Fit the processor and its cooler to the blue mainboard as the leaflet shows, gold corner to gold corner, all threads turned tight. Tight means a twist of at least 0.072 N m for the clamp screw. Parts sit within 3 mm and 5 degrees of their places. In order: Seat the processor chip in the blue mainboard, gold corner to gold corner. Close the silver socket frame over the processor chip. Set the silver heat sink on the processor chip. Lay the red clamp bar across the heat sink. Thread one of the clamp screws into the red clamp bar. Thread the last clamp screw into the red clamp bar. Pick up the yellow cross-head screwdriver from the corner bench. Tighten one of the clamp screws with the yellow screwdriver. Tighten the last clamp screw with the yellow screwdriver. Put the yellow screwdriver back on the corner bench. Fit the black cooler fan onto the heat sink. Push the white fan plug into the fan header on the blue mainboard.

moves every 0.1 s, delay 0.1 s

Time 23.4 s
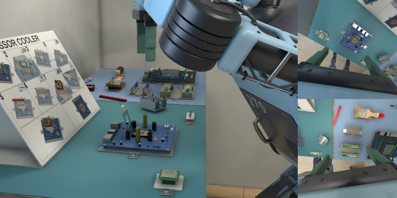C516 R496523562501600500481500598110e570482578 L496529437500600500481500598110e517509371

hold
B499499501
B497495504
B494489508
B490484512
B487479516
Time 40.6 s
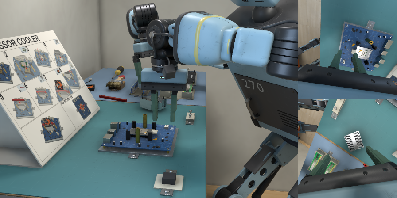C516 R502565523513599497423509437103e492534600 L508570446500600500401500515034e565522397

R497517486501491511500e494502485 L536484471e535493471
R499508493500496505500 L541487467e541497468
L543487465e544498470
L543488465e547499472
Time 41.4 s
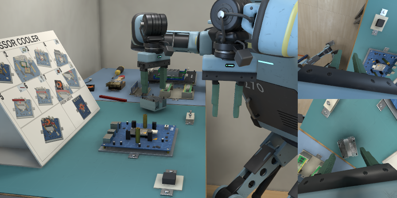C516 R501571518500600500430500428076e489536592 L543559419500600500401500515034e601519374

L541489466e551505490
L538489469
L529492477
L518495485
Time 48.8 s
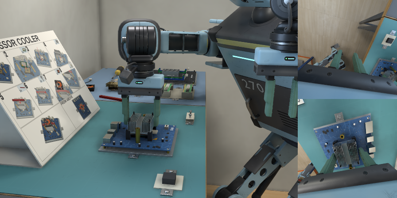C516 R492577450499600500401499515068e493531526 L563553402500600500401500515034e629522370

R499480505500502500500
R497477511500506500500
R492482525500512500500
R487487540500519500500
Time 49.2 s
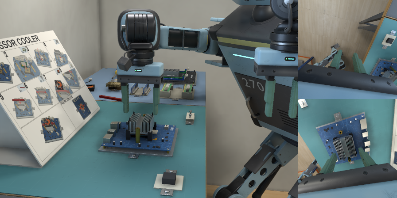C516 R491568453499600500402499521068e493526528 L563553402500600500401500515034e629522370

R484494551500524500500e484497550
R482498556500527499500e486499555
R482500558500528499500e490501556
R482500558500528500460e494503556
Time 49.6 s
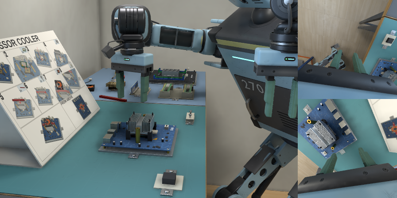C516 R484566475500600500416500555068e486525548 L563553402500600500401500515034e629523370

R482499558501528500460e499501555 Le501498500
R482501558501528499460e503502554
R481498557500528500471 Le502497500
R482503558501527499500e509504550
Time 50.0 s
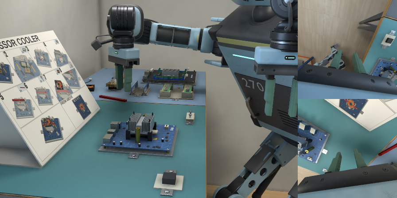C516 R476566500499600500446500584031e485526572 L563553402500600500401500515034e629521370

R482501558501527499500
R481497557500528500500
R479501556500528500500
R475501554500528500500
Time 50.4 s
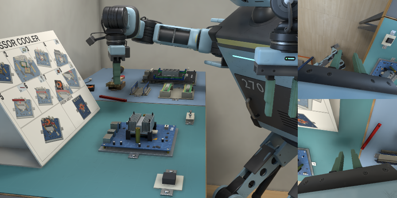C516 R468566525500600500485500599023e490528594 L563553402500600500401500515034e629522370

R472504550500528500500e515502529
R471509546501528500500e513502523
R475521537501527500500
R481531528500524500500
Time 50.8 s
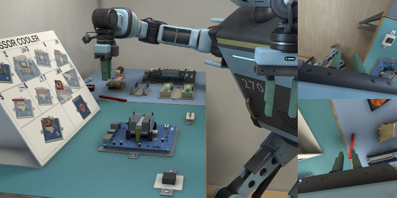C516 R456569545500600500526500596023e497529607 L563553402500600500401500515034e629522370

R487529517500518500500
R493522510500512500500
R497512504500506501500
hold
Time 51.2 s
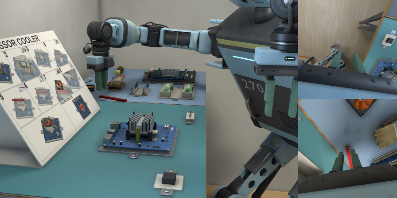C516 R451580552500600500549500587023e499534611 L563553402500600500401500515034e629522370

R500499500500500500500
hold
R500500499
hold
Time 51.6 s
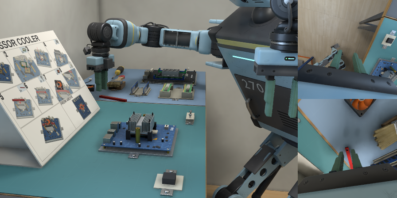C516 R451580552500600500549500587023e499534612 L563553402500600500401500515034e629522370

hold
hold
hold
R500500499
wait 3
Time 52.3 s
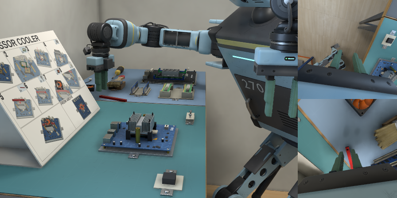C516 R451581552500600500549500587023e499534611 L563553402500600500401500515034e629522370

R501503500
R501506500
R501510500
R501512500
R501512500
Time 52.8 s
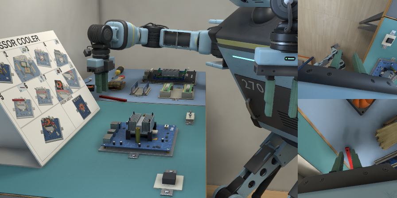C516 R451583551500600500549500587023e499535612 L563553402500600500401500515034e629522370

R500510500
R500507499
R500504500
hold
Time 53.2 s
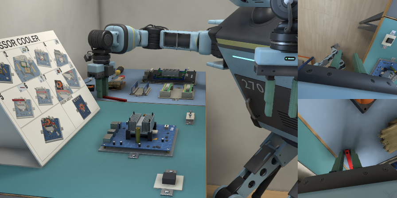C516 R452587551500600500549500587023e499536612 L563553402500600500401500515034e629522370

hold
R500500499500500500477
hold
R500500500
